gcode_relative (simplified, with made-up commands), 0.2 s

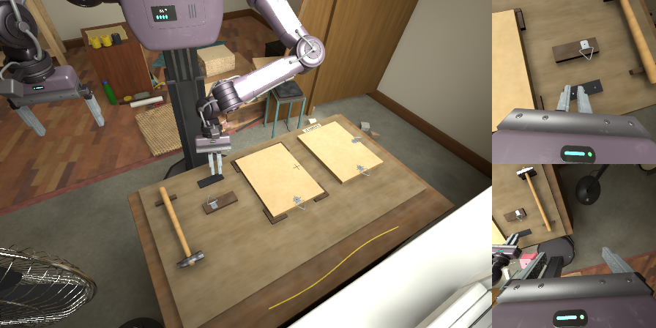R 425 -288 346, 0 0 -100, 0 -100 0, 110. L 409 25 61, 49 -7 -87, -14 -99 0, 13. Base. Camera 945 -49 716, -62 21 -76, 29 96 2

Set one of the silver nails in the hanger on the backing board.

T2 G91 G1 X0.1 Y-0.1 Z-3.1
